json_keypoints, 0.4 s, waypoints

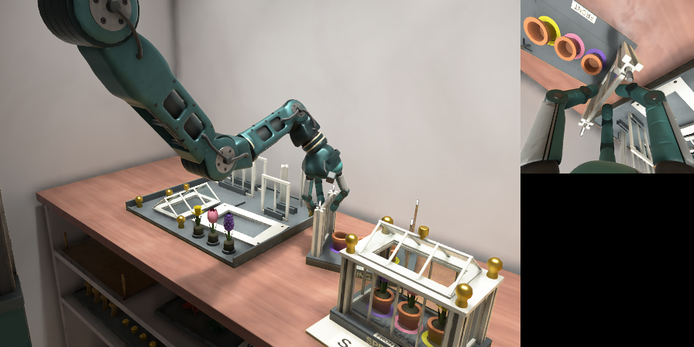R 617 74 134, 16 1 -99, -53 84 -8, 30, tips 0 -24 152, 20 12 152, -20 11 152. Base. Camera -73 -664 573, 52 78 -34, 84 -55 2
{"arm": {"points": [598.0, 73.5, 252.5, 630.5, 53.4, 136.1, 603.8, 95.6, 132.1], "thumb": [0.0, -24.0, 152.2], "index": [20.0, 11.6, 152.4], "middle": [-19.8, 11.4, 152.1]}, "base": [0.0, 0.0, 0.000]}

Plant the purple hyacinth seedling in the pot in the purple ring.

{"arm": {"points": [560.0, 93.8, 298.6, 594.9, 68.1, 182.4, 561.7, 120.7, 177.6], "thumb": [0.0, -29.6, 152.2], "index": [24.2, 14.2, 152.4], "middle": [-25.7, 14.6, 152.2]}, "base": [-0.2, 0.0, -0.001]}
